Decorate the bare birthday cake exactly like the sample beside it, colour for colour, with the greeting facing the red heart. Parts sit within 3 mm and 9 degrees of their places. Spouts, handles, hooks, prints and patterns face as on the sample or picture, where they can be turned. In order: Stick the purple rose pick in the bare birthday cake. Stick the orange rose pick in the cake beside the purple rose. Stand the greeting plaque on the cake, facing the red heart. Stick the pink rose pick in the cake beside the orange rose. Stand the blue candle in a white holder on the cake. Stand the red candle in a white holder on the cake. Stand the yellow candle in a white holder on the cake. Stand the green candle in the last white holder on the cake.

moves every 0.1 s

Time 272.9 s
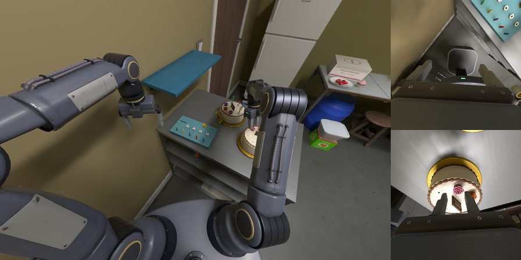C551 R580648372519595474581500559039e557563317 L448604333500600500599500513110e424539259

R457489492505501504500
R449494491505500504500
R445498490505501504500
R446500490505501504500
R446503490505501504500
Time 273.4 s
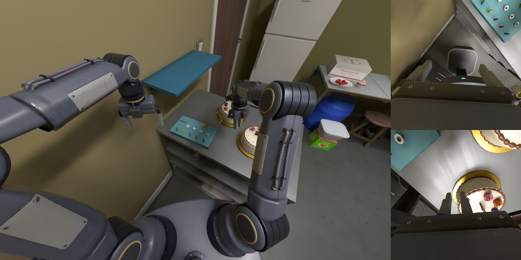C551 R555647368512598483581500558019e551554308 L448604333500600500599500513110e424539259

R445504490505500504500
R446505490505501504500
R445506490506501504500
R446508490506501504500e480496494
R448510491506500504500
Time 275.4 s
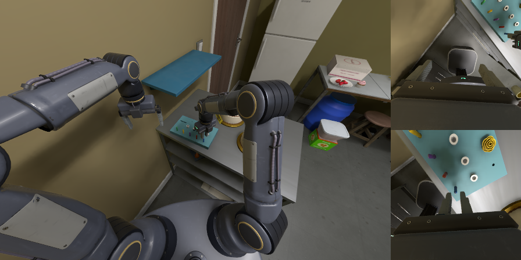C551 R510659361500600500583500556019e535551304 L448604333500600500599500513110e424539259

R500507499
R500516499
R500522499
R500523499
R500518499
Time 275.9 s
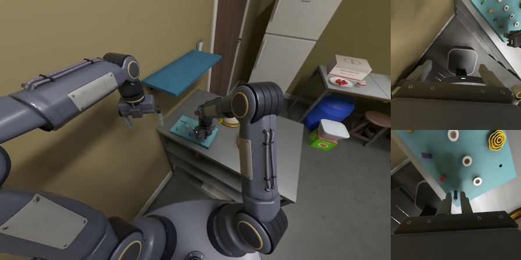C551 R510668361500600500583500556019e534555308 L448604333500600500599500513110e424539259

R500511499
R500504499
hold
hold
R501499499500500500481
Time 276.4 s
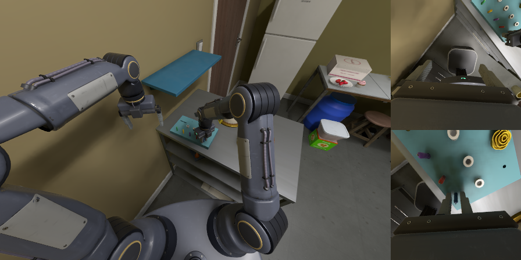C551 R510670361500600500583500556019e533556310 L448604333500600500599500513110e424539259

hold
hold
hold
hold
hold
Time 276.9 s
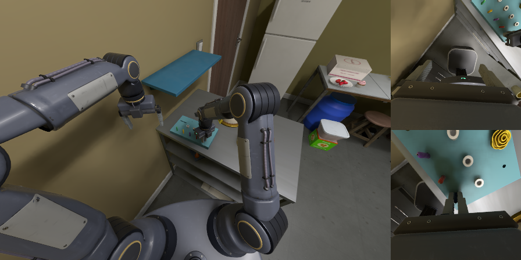C551 R510670361500600500583500556008e533556310 L448604333500600500599500513110e424539259

R500497500
R500493500
R500487499
R500483499
R503478503
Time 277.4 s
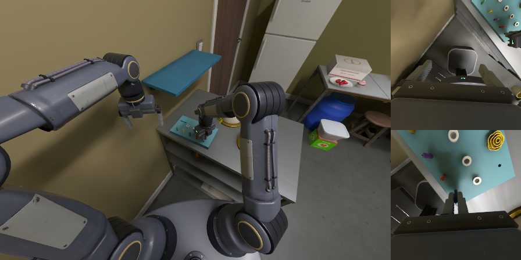C551 R510664361500600500583500556008e534554308 L448604333500600500599500513110e424539259

R507473512
R512474522
R516479530
R516492527
R510505516
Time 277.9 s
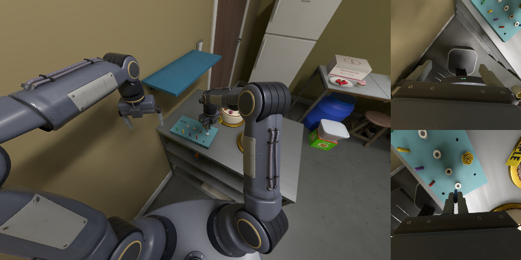C551 R516656373500600500583500556008e538555309 L448604333500600500599500513110e424539259

R504511506
hold
R500502499
hold
hold
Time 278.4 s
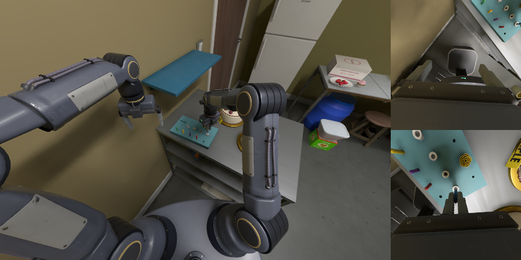C551 R517658374500600500583500556008e538557311 L448604333500600500599500513110e424539259

hold
R500502499
R500505499
R500507499
R500506499
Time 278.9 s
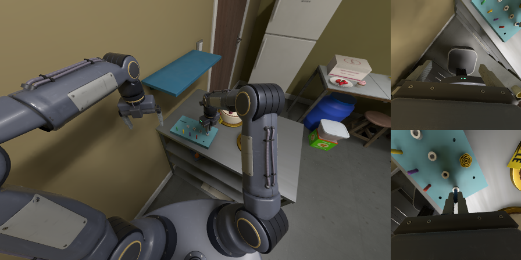C551 R517661374500600500583500556008e537557312 L448604333500600500599500513110e424539259

R500505499
R501505499
R501507499
R500509499
R500511499
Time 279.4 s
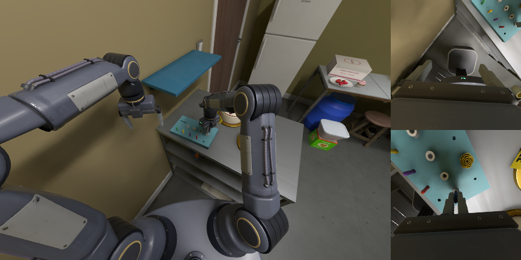C551 R517664374500600500583500556008e537559313 L448604333500600500599500513110e424539259

R500512499
R500513499
hold
hold
R501513499
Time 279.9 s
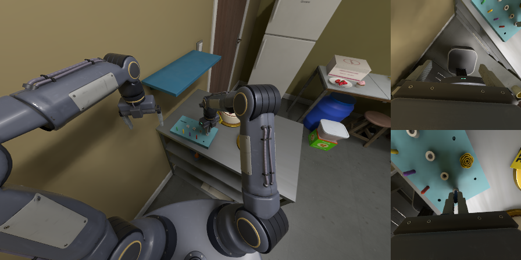C551 R517664375500600500583500556008e537559315 L448604334500600500599500513110e424539260

R501511499
R501502499
R500491499
R500483499
R502478498
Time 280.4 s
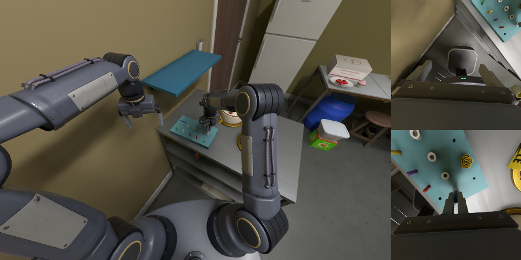C551 R517660374500600500583500556008e537558312 L448604333500600500599500513110e424539259

R513475493
R525473489
R538473485
R547475482e525481475
R552479480
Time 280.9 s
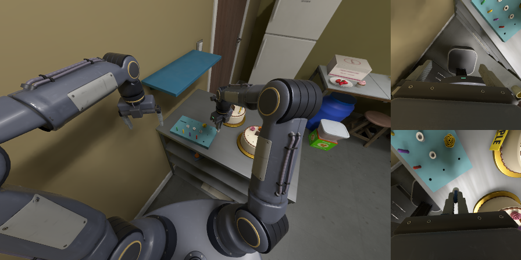C551 R533647368500600500583500556008e547550302 L448604333500600500599500513110e424539259

R552481479
R552483479
R553485479500500499500
R554487479
R554489479
